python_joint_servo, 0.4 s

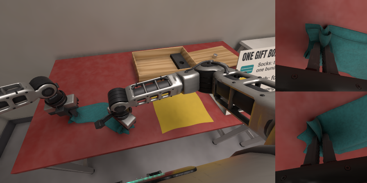R joints 63 16 -98 104 60 -82 -36, 320 7 16, 3 2 -100, 79 62 4, 8. L joints 67 51 -94 99 73 -70 56, 418 235 17, 0 -4 -100, 9 -100 4, 7. Torso joints 470. Base. Head -12 52. Camera 112 -16 516, 60 -13 -79, -21 -98 0
right.servo_j([1.103, 0.272, -1.702, 1.821, 1.041, -1.424, -0.622])
right.gripper.move(0.008)
left.servo_j([1.165, 0.897, -1.633, 1.733, 1.269, -1.214, 0.979])
left.gripper.move(0.007)
torso.move(0.470)
base.move(0.000, 0.000, 0.000)
head.move(-0.209, 0.909)

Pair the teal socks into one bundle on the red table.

right.servo_j([1.101, 0.269, -1.704, 1.808, 1.041, -1.419, -0.629])
right.gripper.move(0.006)
left.servo_j([1.159, 0.892, -1.636, 1.731, 1.261, -1.209, 0.984])
left.gripper.move(0.006)
